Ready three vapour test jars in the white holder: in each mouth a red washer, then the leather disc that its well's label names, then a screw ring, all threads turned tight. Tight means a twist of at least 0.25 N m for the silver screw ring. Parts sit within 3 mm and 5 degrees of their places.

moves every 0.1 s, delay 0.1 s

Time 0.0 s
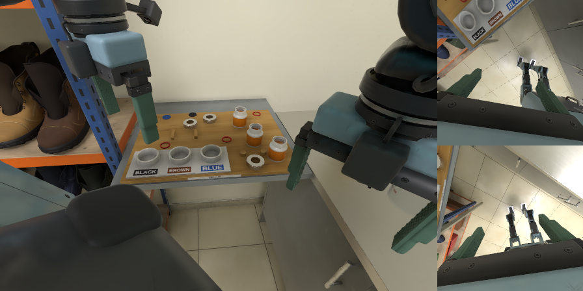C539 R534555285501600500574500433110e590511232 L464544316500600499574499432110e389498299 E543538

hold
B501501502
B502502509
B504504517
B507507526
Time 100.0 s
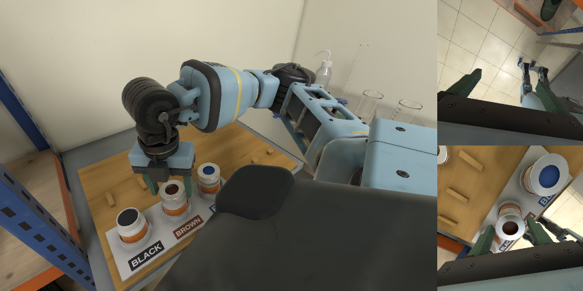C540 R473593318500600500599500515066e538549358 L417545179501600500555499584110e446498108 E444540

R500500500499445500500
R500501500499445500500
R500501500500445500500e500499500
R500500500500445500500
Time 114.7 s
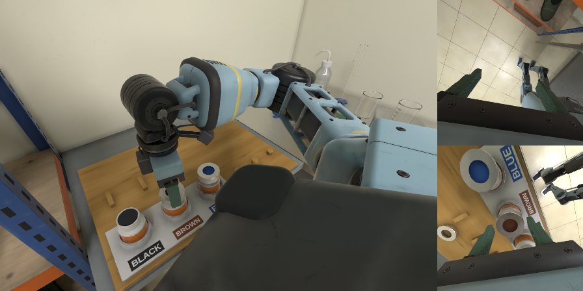C540 R472591318500600500561500420066e537549358 L417545179501600500555499584110e446498108 E444540

R500495500500490500500
hold
hold
R500501500500500500474
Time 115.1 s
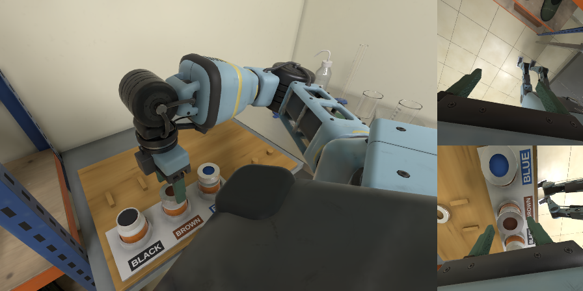C540 R472590318500600500568500426066e537549358 L417545179501600500555499584110e446498108 E444540

hold
hold
hold
hold
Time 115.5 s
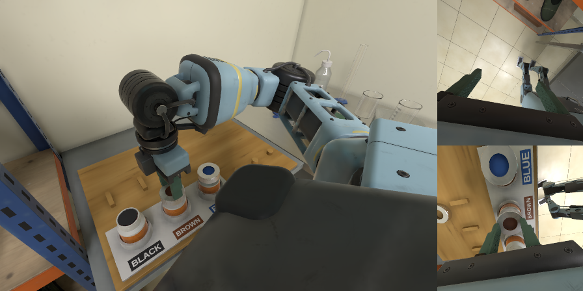C540 R472590318500600500568500426040e537549358 L417545179500600500555499584110e446498108 E444540

R500502500
R500504500
R501510500
R501515500500504500500
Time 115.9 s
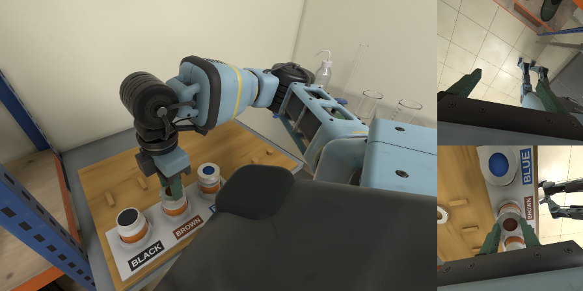C540 R472591318499600501567501426040e537549359 L417545179500600501555499584110e446498108 E444540

R500517500500523499500
R500517500500544499500e502503501
R500517500500554499500
R501517500500556499500
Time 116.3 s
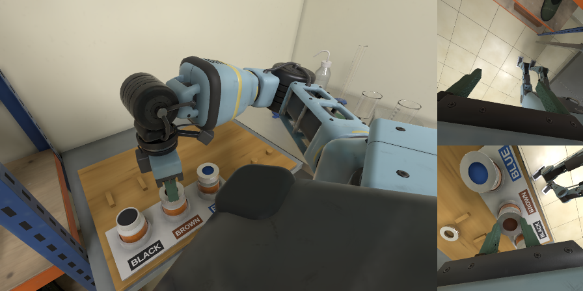C540 R472591318499600501521501402040e537549359 L417545179501600500555499584110e446498109 E444540

R501517500500556499500
R501517500500556499500
R500517500500557499500e500504500
R500517500500557499500e501502500
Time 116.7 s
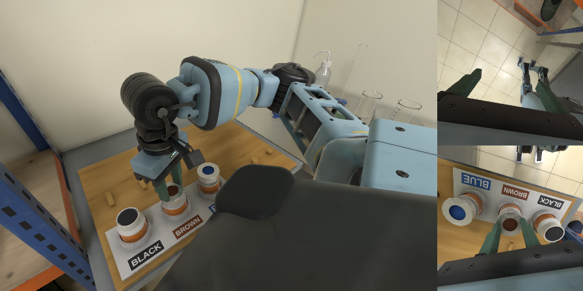C540 R472591318499600501434500425040e537549359 L417545179500600501555499584110e446498109 E444540

R500517500500556499500e503504501
R500517500500556499500e502505501
R500517500500557499500
R500517500500557499500
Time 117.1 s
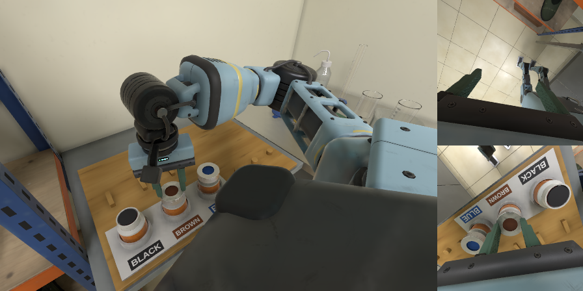C540 R472590318500600501401500488040e537548359 L417545179501600500555499584110e446498109 E444540

R499501502500498500500 L499500502
L498501502
hold
hold
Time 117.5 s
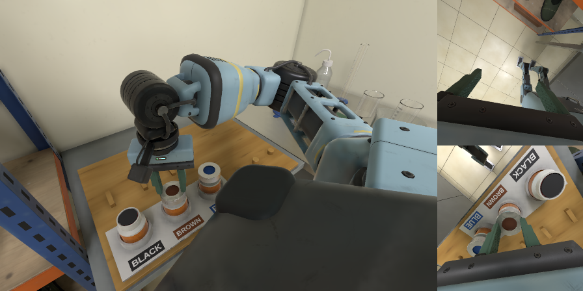C540 R473590318499600500401499486040e538548358 L417544179500600500555499584110e446498108 E444540

hold
hold
R498492503500498499500
R495484508500496499500
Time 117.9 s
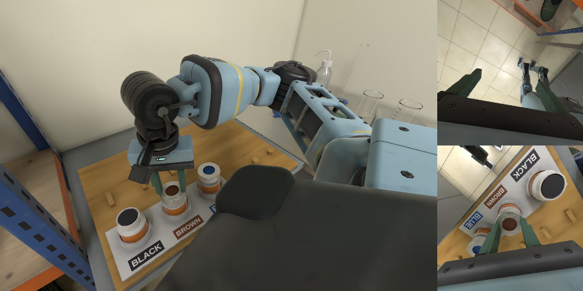C540 R472589319500600501401500484040e537548358 L417544179500600500555499584110e446498108 E444540

R488485519500491500500
R482492531500485500530e498495500
R479500537499482500500
R479505537499482500500
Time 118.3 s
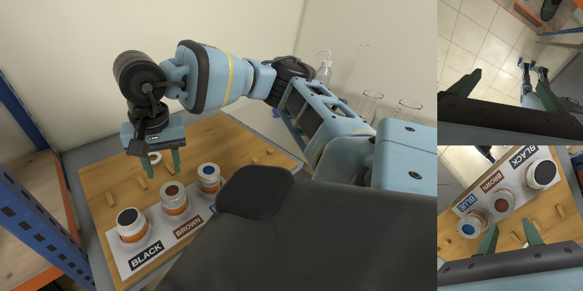C540 R464585332500600500407500463069e536546358 L417545179500600500555499584110e446498108 E444540

R480511536500481500500
R480514535501481500500
R480517534500482500500
R481520534500482500500
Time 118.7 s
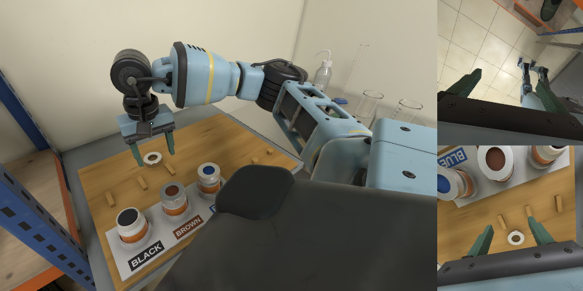C540 R456590345501600499419500441070e531549358 L417545179500600500555499584110e446498108 E444540

R481522534500482501500
R482520531500483501500
R485517526501487500500
R489512520501491500500
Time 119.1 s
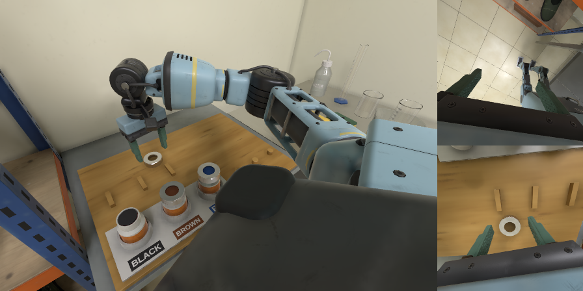C540 R448598358501600499435500424070e525552357 L417545179500600500555499584110e446498108 E444540

R494507510
hold
hold
hold
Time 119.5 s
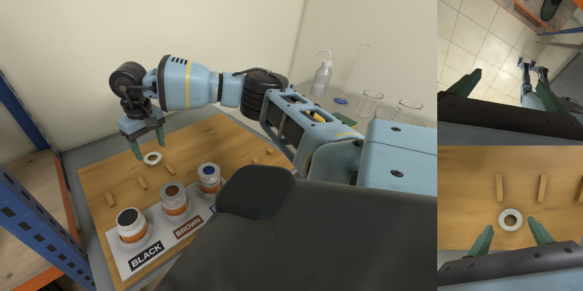C540 R447600361501600500438500421070e524552356 L417545179500600500555499584110e446498108 E444540

R499510500
R499519501
R499522501
R499518500
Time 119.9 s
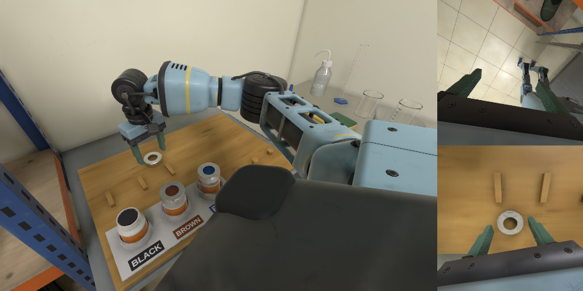C540 R446607361501600500438500422070e523555356 L417545179501600500555499584110e446498108 E444540

R500513499
R500506500
hold
R501501500
